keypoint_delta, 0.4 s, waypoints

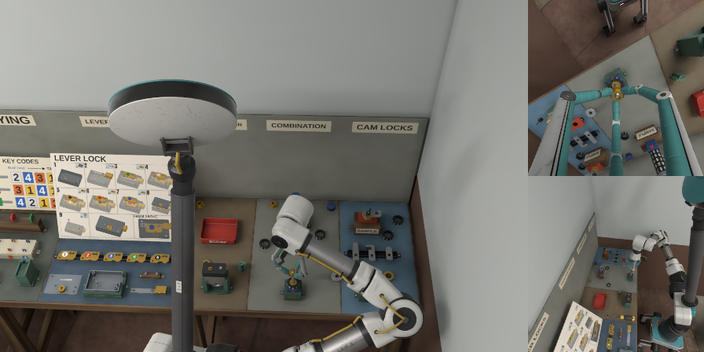R 40 1541 996, -1 100 3, -46 -3 89, 18, tips 0 -13 200, 15 9 199, -14 9 199. Base. Camera 1668, -2 74 67, 100 3 0

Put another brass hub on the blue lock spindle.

R499541501495500510509501485t500506498i492494497m508495497 B500499500
